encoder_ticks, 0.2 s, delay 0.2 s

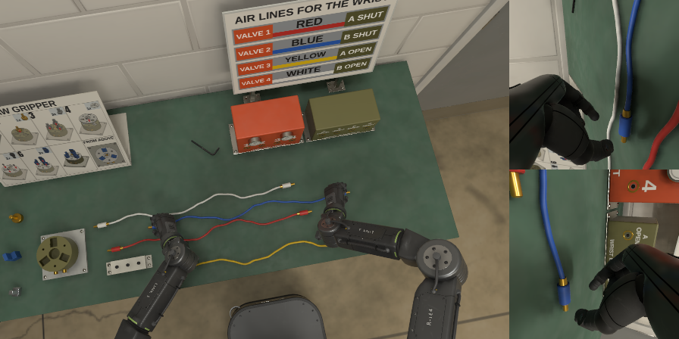R joints 82 36 -125 93 19 -70 64, 574 -273 44, 16 -69 -71, 97 26 -3, 16, tips 12 19 104, 12 59 105, 5 37 62, -8 34 56, -18 32 50. L joints 35 44 -57 93 -2 -69 24, 576 323 45, 17 69 -70, -96 26 3, 16, tips 12 -19 104, 12 -59 105, 5 -37 62, -8 -34 56, -18 -33 50. Torso joints 844. Base. Camera 410 40 1263, 23 -4 -97, -18 -98 0
2979,2458,623,3111,2262,1249,2781,16,12,19,104,12,59,105,5,37,62,-8,34,56,-18,32,50,2449,2544,1397,3107,2024,1263,2318,16,12,-19,104,12,-59,105,5,-37,62,-8,-34,56,-18,-33,50,844,0,0,2048

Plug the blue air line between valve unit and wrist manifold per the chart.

2940,2427,615,3050,2253,1279,2792,16,12,19,104,13,60,105,5,37,62,-9,34,55,-18,32,50,2438,2514,1385,3043,2005,1300,2327,16,12,-19,104,13,-60,105,5,-37,62,-8,-34,55,-18,-33,50,843,0,0,2048
